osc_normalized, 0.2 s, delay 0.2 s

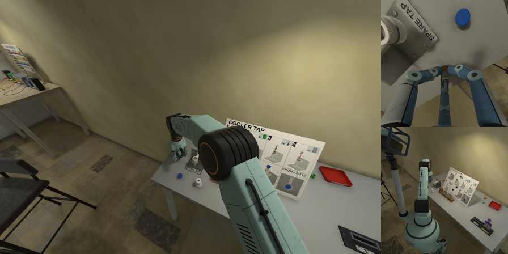R 503 361 52, -1 0 -100, -7 100 0, 12, tips 0 -13 146, 14 8 146, -12 7 146. Base. Camera 57 223 666, 76 11 -65, 15 -99 0

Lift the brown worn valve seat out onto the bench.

[-0.001, 0.000, -0.053, 0.000, 0.000, 0.000, 1.00, 0.000, 0.000, 0.000, 0.000, 0.000, 0.000, 0.000, 0.000, 0.000, 0.000, 0.000, 0.000]
